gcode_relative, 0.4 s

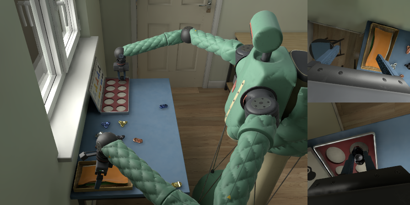R 889 -519 58, 0 -1 -100, -98 -20 0, 29. L 748 475 213, 26 5 -97, 20 -98 0, 110. Base. Camera 427 1175 1217, 10 -77 -63, -99 -14 2

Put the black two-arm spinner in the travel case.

T1 G91 G1 X0.2 Y-1.0 Z-5.1 A0.5 B0.1 C0.0 S19.7
